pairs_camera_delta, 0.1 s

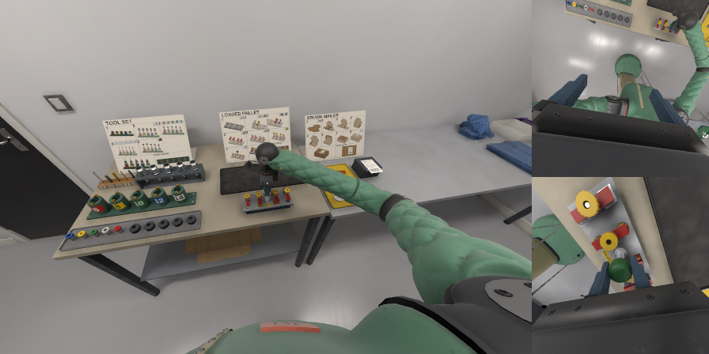R 7 60 821, 1 71 71, 7 -71 70, 34. L -319 -253 65, 0 70 71, 98 -13 12, 110. Base. Head -10 45. Camera 739, 0 -70 -71

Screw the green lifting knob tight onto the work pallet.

R: position x=+0 y=+0 z=+0 rotation rx=-0.5 ry=-4.2 rz=-4.0 grip=-34 | L: position x=+0 y=+0 z=+0 | base forward=+0 left=+0 turn_left=+0.0
